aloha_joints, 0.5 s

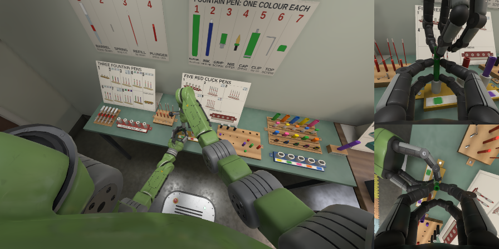R joints -35 35 10 50 141 117 155, 531 119 101, 0 0 -100, 93 36 0, 6, tips 18 -10 146, 18 11 146, -18 6 144, -18 -5 144. L joints -7 -18 7 67 -12 37 82, 517 136 55, 99 -15 -2, -15 -99 0, 8, tips 18 12 146, 18 -12 146, -18 -12 146, -18 12 146. Torso joints 802. Base. Camera 99 16 835, 51 11 -86, 22 -98 0
[-0.131, -0.309, 0.129, 1.169, -0.201, 0.654, 1.433, 0.07, 0.018, 0.012, 0.146, 0.018, -0.012, 0.146, -0.018, -0.012, 0.146, -0.018, 0.012, 0.146, -0.613, 0.612, 0.179, 0.876, 2.453, 2.044, 2.700, 0.04, 0.018, -0.010, 0.146, 0.018, 0.011, 0.146, -0.018, 0.006, 0.144, -0.018, -0.005, 0.144, 0.802, 0.000, 0.000, 0.000]

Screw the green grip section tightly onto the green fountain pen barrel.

[-0.130, -0.306, 0.128, 1.166, -0.201, 0.655, 1.431, 0.00, 0.018, 0.010, 0.145, 0.018, -0.007, 0.144, -0.018, -0.007, 0.144, -0.018, 0.005, 0.143, -0.612, 0.619, 0.180, 0.861, 2.457, 2.036, 2.621, 0.10, 0.018, -0.014, 0.147, 0.018, 0.015, 0.146, -0.018, 0.009, 0.144, -0.018, -0.008, 0.144, 0.802, 0.000, 0.000, 0.000]
